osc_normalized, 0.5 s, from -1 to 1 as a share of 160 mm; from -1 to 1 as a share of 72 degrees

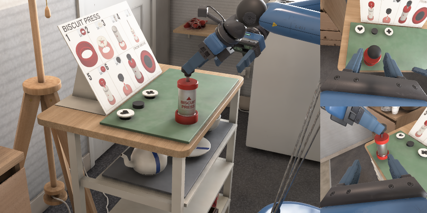R 365 62 162, 46 75 -47, 85 -52 0, 71. L 453 165 186, 65 -20 -73, -31 -95 0, 54. Base. Camera 273 1286 579, 22 -88 -42, -97 -24 0

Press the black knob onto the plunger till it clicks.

[-0.001, -0.002, -0.003, 0.000, 0.000, 0.000, -0.50, -0.273, 0.225, 0.183, -0.004, -0.003, -0.043, -0.15, 0.000, 0.000, 0.000]
